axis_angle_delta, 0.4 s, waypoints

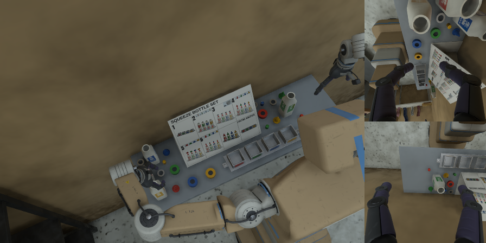R 333 -296 1139, 0 0 -100, 0 100 0, 126, tips 0 -74 146, 0 74 147. L 329 505 1030, 11 -43 -89, 99 5 10, 50, tips 0 36 146, 0 -30 146. Base. Camera -113 416 2286, 45 -7 -89, -40 -91 -13

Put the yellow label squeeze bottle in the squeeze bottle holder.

right position: 0.0 0.0 0.0; index: 0.0 0.0 0.0
left position: -0.4 5.1 -4.3; rotation: -0.34 0.33 0.88 13.0; gripper: 5.1; thumb: 0.0 -0.1 0.0; index: 0.0 -0.2 0.0
base: 0.0 0.0 0.0
